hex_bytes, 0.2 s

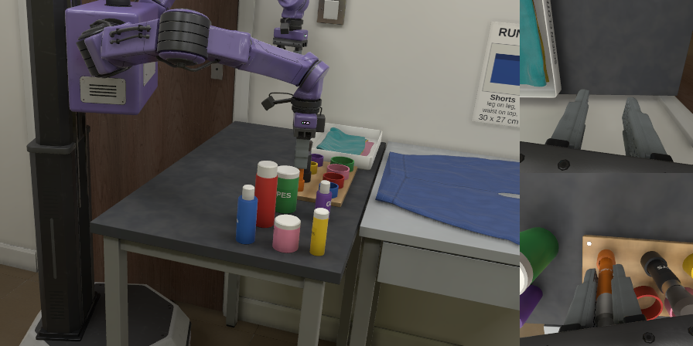R 125 433 1284, 0 100 0, 3 0 100, 17. L 107 305 1787, 0 100 0, -89 0 45, 40. Base. Camera 517, 2 34 94, 100 -7 0

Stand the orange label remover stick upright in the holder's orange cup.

7FF801838800800800D8680080080080080080092E800800800
